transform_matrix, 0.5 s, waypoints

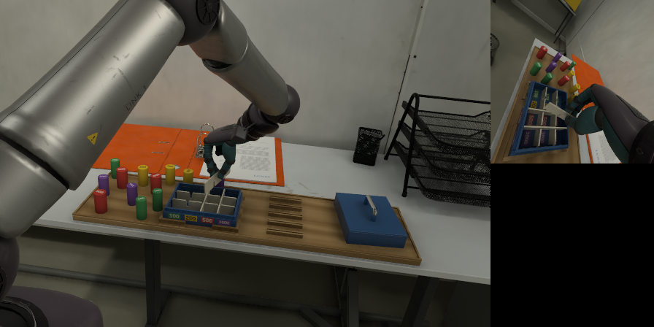R 612 -226 111, 12 4 -99, 52 85 10, 0, tips 15 39 124, 24 52 126, 6 53 125, -10 43 56, -22 42 50. Base. Camera -205 -222 538, 90 -7 -44, -4 -100 8
matrix: -0.846 0.518 0.121 0.612 0.526 0.849 0.041 -0.226 -0.082 0.098 -0.992 0.111; gripper: 0.000; thumb: 0.015 0.039 0.124; index: 0.024 0.052 0.126; middle: 0.006 0.053 0.125; ring: -0.010 0.043 0.056; little: -0.022 0.042 0.050
base: 0.000 0.000 0.000

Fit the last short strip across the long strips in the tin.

matrix: -0.981 0.158 0.113 0.597 0.166 0.984 0.071 -0.166 -0.100 0.088 -0.991 0.097; thumb: 0.016 0.048 0.121; index: 0.023 0.047 0.124; middle: 0.006 0.047 0.123; little: -0.022 0.041 0.051
